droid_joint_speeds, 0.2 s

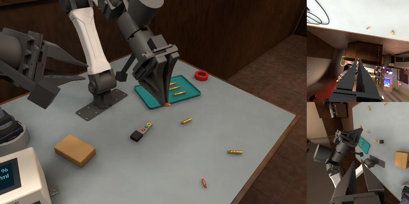R joints 52 -5 91 41 59 -117, 286 81 323, 1 86 -50, 11 -50 -86, 19. L joints 14 -28 120 35 91 1, 363 229 212, 79 -17 -59, 21 98 0, 6. Camera 584 -111 527, -46 64 -62, 79 62 5

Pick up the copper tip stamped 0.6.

[0.00, 0.00, 0.00, 0.00, 0.00, 0.00, 0.74, 0.23, -0.62, 0.46, -0.39, -0.17, -0.97, 0.97]
